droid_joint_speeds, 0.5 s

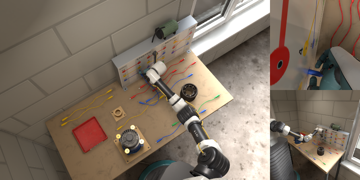R joints 34 36 65 36 -78 127, 588 -517 99, 77 38 -51, -31 -49 -82, 11, tips 17 29 107, 17 66 108, 6 44 75, -10 40 66, -21 39 60. Torso joints 422. Base. Camera 199 32 1418, 25 -30 -92, -84 -54 -5

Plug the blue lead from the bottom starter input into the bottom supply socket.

[-0.40, 0.28, 0.55, 0.29, -0.08, 0.27, 0.88, 0.000, 0.000, 0.000, 0.000, 0.000, 0.000, -0.002, 0.000, -0.002, 0.000, 0.000, 0.000, 0.000, 0.000, 0.000, 0.000, 0.000, 0.000, 0.000]
